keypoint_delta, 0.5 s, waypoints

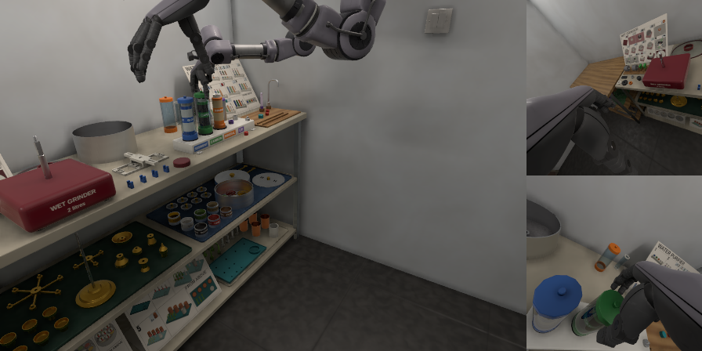R -247 235 1259, 1 100 0, -59 0 81, 69, tips 14 4 124, 24 88 125, 5 88 125, -12 41 59, -27 39 54. L -155 68 587, 0 100 0, 94 0 34, 96, tips 15 12 123, 26 -105 124, 5 -106 125, -16 -106 122, -40 -102 103. Base. Camera 1252, -1 42 91, 100 3 0

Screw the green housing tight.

R502500501537501580455500419t501499500i500502500m500502500r500499507l500499504 L500500500 B500500500
